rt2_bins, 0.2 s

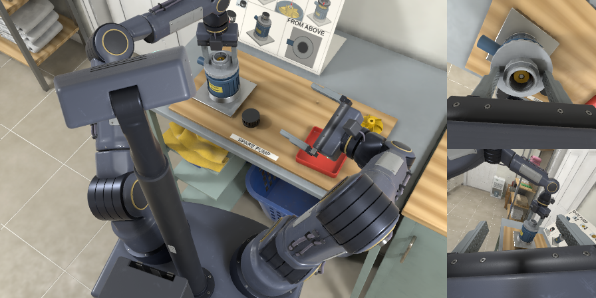R 331 -141 361, 37 92 -7, 85 -31 42, 110. L 600 167 165, 0 0 -100, 24 -97 0, 70. Camera -342 -284 1244, 50 26 -83, 35 -93 -8

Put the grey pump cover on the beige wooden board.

0 128 128 128 128 128 128 0 128 128 128 128 129 128 186
